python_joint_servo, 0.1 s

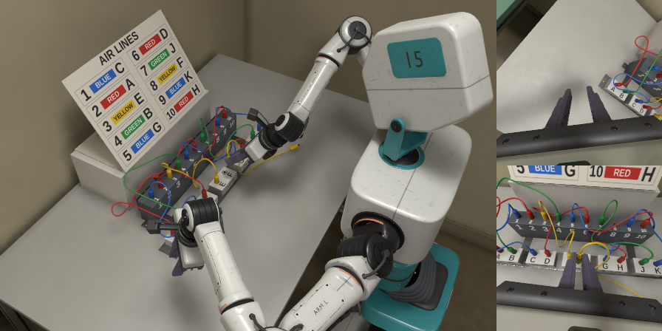R joints 123 12 -122 112 -113 60 -68, 530 -17 124, 66 5 -75, -2 -100 -8, 13. L joints 131 79 -117 118 -90 83 -96, 448 376 157, 34 0 -94, 67 -70 25, 36. Torso joints 304. Base. Camera -19 857 1173, 34 -60 -72, -87 -50 1
right.servo_j([2.152, 0.202, -2.129, 1.951, -1.969, 1.045, -1.184])
right.gripper.move(0.013)
left.servo_j([2.283, 1.379, -2.036, 2.055, -1.564, 1.442, -1.683])
left.gripper.move(0.036)
torso.move(0.304)
base.move(0.000, 0.000, 0.000)

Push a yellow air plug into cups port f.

right.servo_j([2.080, 0.144, -2.229, 1.918, -2.185, 1.069, -1.100])
right.gripper.move(0.000)
left.servo_j([2.281, 1.380, -2.038, 2.056, -1.566, 1.439, -1.683])
torso.move(0.305)
